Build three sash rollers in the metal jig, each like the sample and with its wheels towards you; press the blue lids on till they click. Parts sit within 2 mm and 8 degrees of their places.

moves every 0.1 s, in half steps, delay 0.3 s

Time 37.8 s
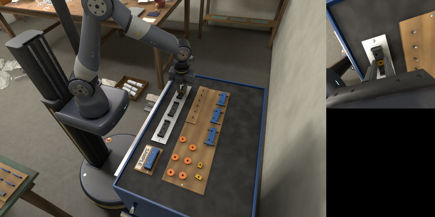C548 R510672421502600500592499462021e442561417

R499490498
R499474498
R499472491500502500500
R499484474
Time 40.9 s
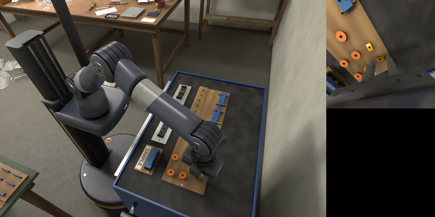C548 R516670314501600499580499441032e455586368

hold
R497500499
R497510499
R497520499500498500500
R498520501
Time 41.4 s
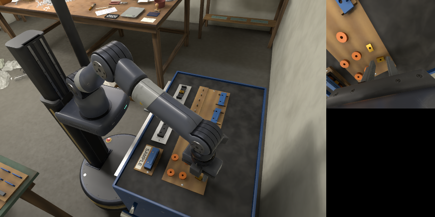C548 R516670315501600499581499441032e455586368

R498514501
hold
hold
hold
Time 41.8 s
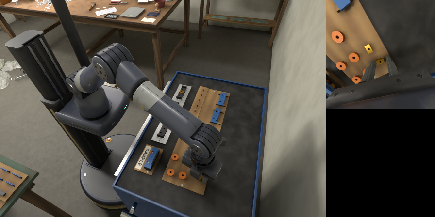C548 R516674314501600499581499441032e455588367

R498498501500500500478
hold
hold
hold
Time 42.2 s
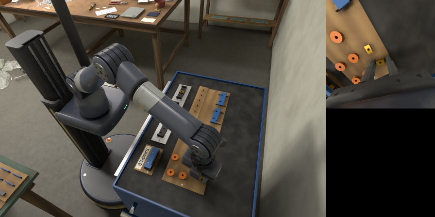C548 R516674314501600499581499441024e456588367

hold
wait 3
R497480502
R497462502
R494466516
